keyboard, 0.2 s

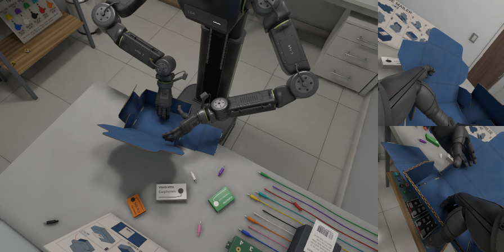R -63 921 620, 2 99 12, -11 12 -99, 71, tips 12 -3 104, 18 81 105, 3 80 104, -11 82 102, -23 81 89. L -51 832 507, -87 33 37, 39 -1 92, 81, tips 12 31 89, 17 -110 89, 3 -111 91, -11 -111 88, -26 -104 71. Base. Camera 1740, 3 86 50, 100 -3 0

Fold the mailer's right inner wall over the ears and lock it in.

R> r3 i4 l1 x1 L> d3 f4 w6
